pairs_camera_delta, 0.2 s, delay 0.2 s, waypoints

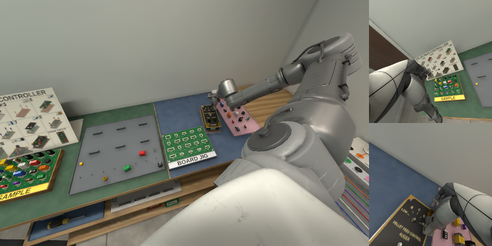R 182 -112 882, 0 67 74, -13 -74 66, 14, tips 16 30 122, 18 72 124, 7 47 80, -11 43 71. L -600 67 240, 0 66 75, 63 58 -51, 104, tips 9 10 133, 25 -112 135, 6 -113 135, -11 -113 131. Base. Head -39 48. Camera 643, 0 -66 -75

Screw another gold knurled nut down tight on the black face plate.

R: position x=+3 y=-2 z=+0 rotation rx=+0.4 ry=-13.6 rz=-14.7 grip=+1 thumb thumb_x=+0 thumb_y=+1 thumb_z=+0 index index_x=+1 index_y=+1 index_z=-1 middle middle_x=+0 middle_y=+0 middle_z=+0 ring ring_x=+0 ring_y=+0 ring_z=+0 | L: position x=+0 y=+0 z=+1 | base forward=+0 left=+0 turn_left=+0.0 | head pan=+0.1 tilt=+0.0
